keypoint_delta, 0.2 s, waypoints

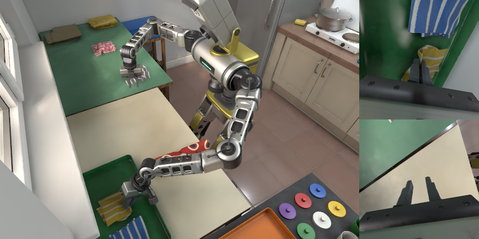R -261 805 1058, 0 100 0, 99 0 16, 31. L -205 891 391, -46 84 -27, -74 -54 -41, 5. Base. Camera 919, 0 72 70, 100 0 0

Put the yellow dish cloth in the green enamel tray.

L501499500493495496506505504 B500500500
